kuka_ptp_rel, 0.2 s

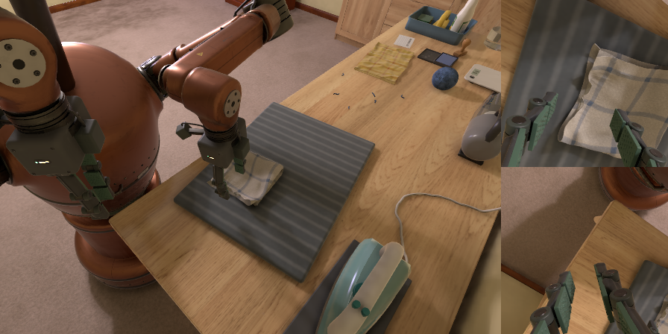R joints 137 66 -57 118 136 -107 47, 491 -99 981, 0 0 -100, -75 66 0, 29. L joints -39 146 93 119 123 -96 95, 544 161 849, -2 14 -99, -28 95 14, 69. Torso joints 83. Camera 857 -129 1392, -43 49 -76, 73 68 3

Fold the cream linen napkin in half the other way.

R: PTP_REL {A1 0.04, A2 0.06, A3 0.06, A4 0.08, A5 0.07, A6 0.01, A7 0.06}
L: PTP_REL {A1 2.61, A2 -0.82, A3 -0.43, A4 -1.07, A5 2.22, A6 0.06, A7 13.36}
L: GRIP(99.9)
